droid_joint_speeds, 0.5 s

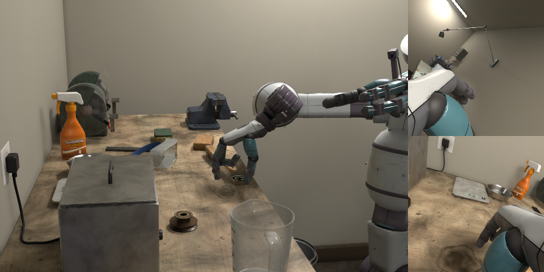R joints 118 32 -73 114 45 -97 96, 769 9 41, 15 19 -97, 94 -33 8, 39, tips 22 17 153, 22 99 155, 8 54 93. L joints 81 16 10 141 -24 -97 75, 643 448 349, 98 11 -13, 8 -97 -23, 119, tips 21 14 152, 30 -130 154, 6 -130 154. Torso joints 281. Camera 1049 1324 549, -14 -95 -28, -99 14 1

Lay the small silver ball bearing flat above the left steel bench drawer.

[0.11, 0.08, -0.09, 0.05, 0.10, 0.18, -0.61, 0.67, 0.000, 0.000, 0.000, 0.000, 0.000, 0.000, 0.000, 0.000, 0.000, 0.00, 0.00, 0.00, 0.00, 0.00, 0.00, 0.00, 0.00, 0.000, 0.000, 0.000, 0.000, 0.000, 0.000, 0.000, 0.000, 0.000, -0.001]
